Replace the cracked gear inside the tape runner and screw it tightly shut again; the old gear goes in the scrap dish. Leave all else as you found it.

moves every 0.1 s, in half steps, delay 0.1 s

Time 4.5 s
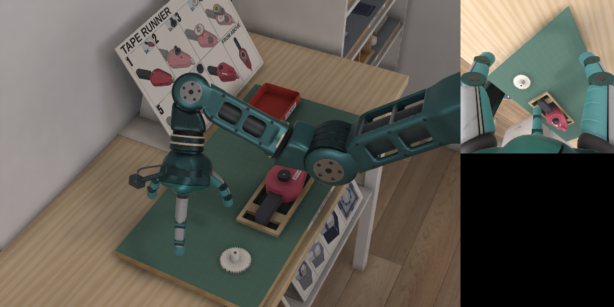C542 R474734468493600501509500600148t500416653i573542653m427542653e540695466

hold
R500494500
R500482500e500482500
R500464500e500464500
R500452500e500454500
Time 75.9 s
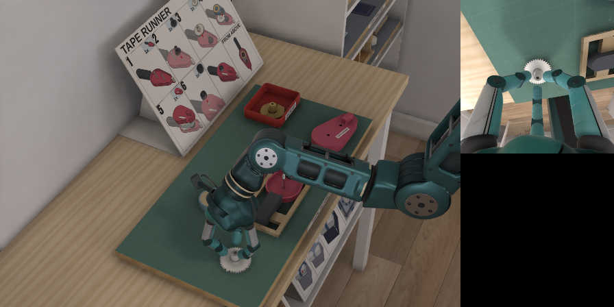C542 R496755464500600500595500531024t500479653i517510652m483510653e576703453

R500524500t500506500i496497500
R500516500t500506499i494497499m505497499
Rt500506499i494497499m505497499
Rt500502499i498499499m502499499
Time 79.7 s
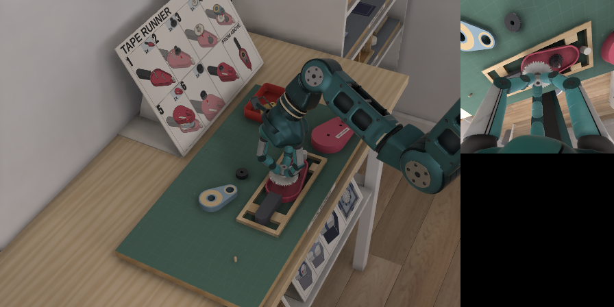C542 R522749512501600501599499514010t500487652i512507652m489507652e583702466

R500502500
R500512500
R500524500
R501534498
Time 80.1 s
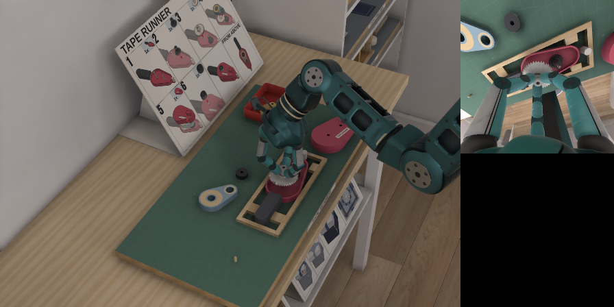C542 R522750512501600501599499514010t500487652i512507652m489507652e583702466

R501540498
R500534500
R500522500
hold
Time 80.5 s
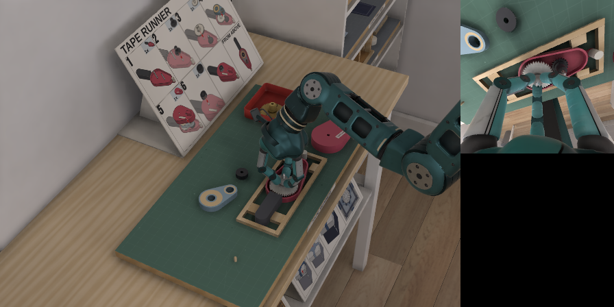C542 R522758512501600501599499514010t500487652i512507652m489507652e584702466

hold
hold
Rt500506497i491495495m508496496
Rt500502499i497498499m503499499
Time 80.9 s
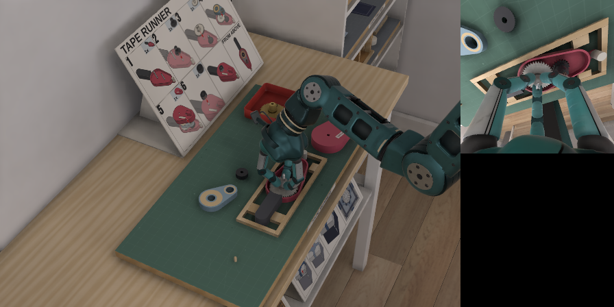C542 R522758512501600501599499514010t500487652i512507652m489507652e584703466

Rt500499500i501500500m499500500
R500498500500498500500t500499500m499501500
R500490500t500498500i501501500m499501500
R500476500t500501500i499500500m501500500
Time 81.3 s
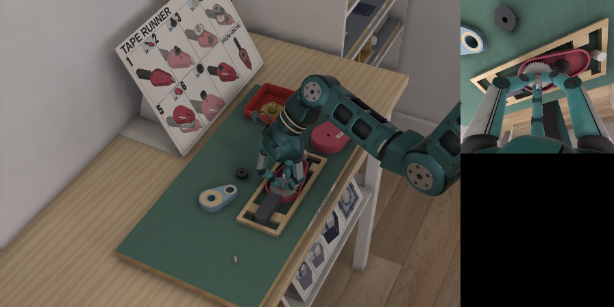C542 R522757512501600501599499515014t500485653i514508653m487508653e584703466

R500460500t500498500i502501500m498501500
R496450499t500491500i507504500m493504500
R481454498500502500500t500486500i512507500m488507500
R464464494t500483500i515509500m485509500
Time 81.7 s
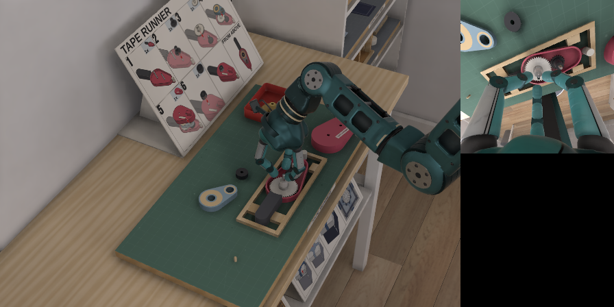C542 R520748512500600501599499515029t500477653i520512653m481511653e582702467

R436474490498502499500t500482500i516509500m484509500
R414482486497504500500t500486500i512507500m487507500
R398492483499504502500
R395502481500504503500
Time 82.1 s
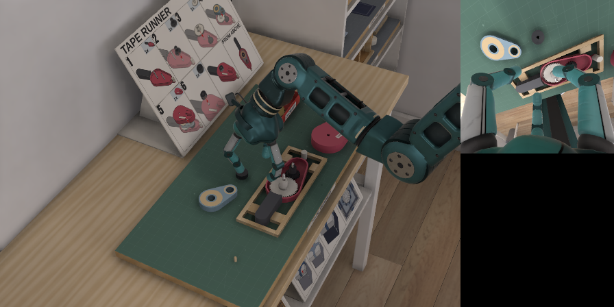C542 R503744509501600500599499512066t500458653i536521653m465520653e571697470

R407514482502504501500
R424526486
R446540491499502502500
R464548494
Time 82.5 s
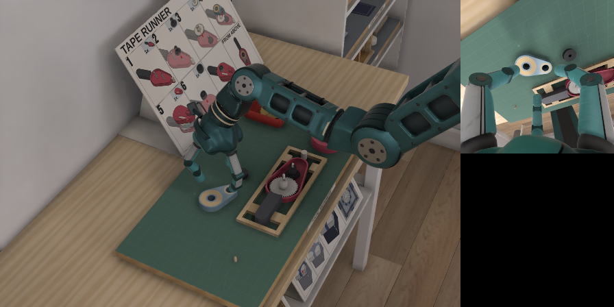C542 R486750506501600500599499510068t500458653i537521653m464521653e559690473

R481544498500502503500
R493532499
R500518500
hold
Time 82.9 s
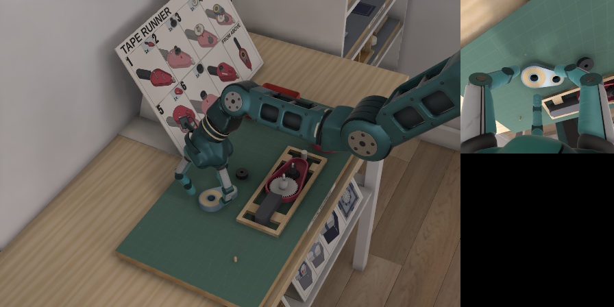C542 R484757505500600500600500509068t500458653i537521653m464521653e557688473

hold
hold
R502510501500502500500
R502520501t500503500i497498500m503498500
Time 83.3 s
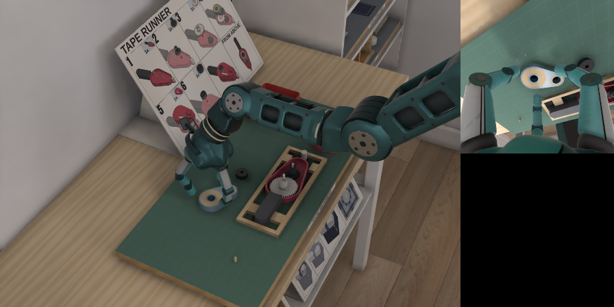C542 R484758506500600500600500509068t500458653i537521653m464521653e557688473

R500524500t500509500i492495500m508496500
R500522500t500503499i498499499m502499499
R500514500t500505499i493496498m507496498
Rt500507498i490495497m510494497
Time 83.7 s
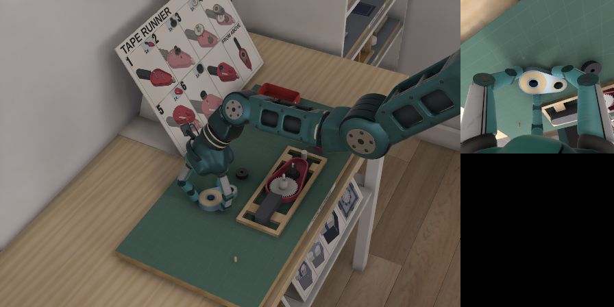C542 R484762506500600500600500508058t500463652i532518652m468519652e556688474

Rt500509498i489494497m512493497
hold
R500498500
R500488500
R500474500500498500500
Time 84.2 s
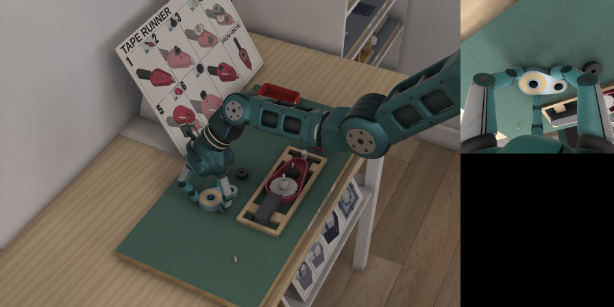C542 R484762506500600500600500508055t500464652i530518652m468518652e556688474

R504454501500490500500
R513440503500484500500
R528442507500478500500
R545454510498476499500
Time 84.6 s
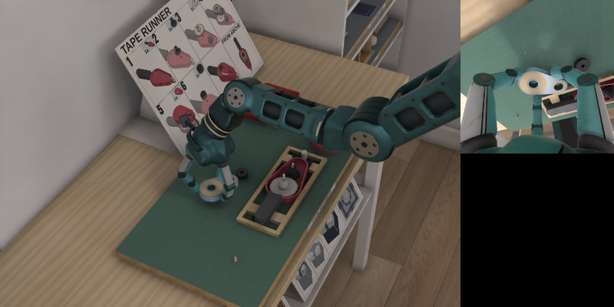C542 R486751506499600501599500517055t500464652i530518652m468518652e560690473

R569468516498472499500
R588480521498466499500
R601492524498462499500
R603502525500462500500
